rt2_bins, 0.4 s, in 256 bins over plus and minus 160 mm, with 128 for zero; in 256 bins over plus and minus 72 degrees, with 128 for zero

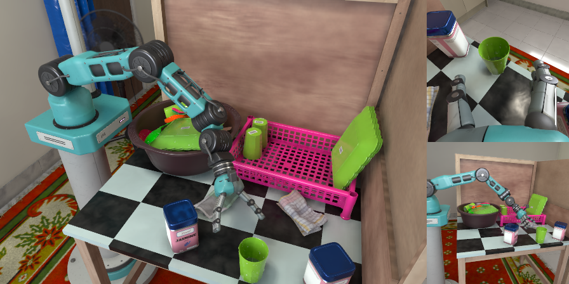R 735 -202 121, 54 -62 -57, -75 -66 0, 106, tips 0 -64 122, 19 62 123, 0 62 123, -19 62 123. Camera 899 -741 775, -32 75 -58, 92 39 -1

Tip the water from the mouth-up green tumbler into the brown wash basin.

0 135 123 123 128 128 128 15 128 134 128 128 122 128 128 122 128 128 122 128
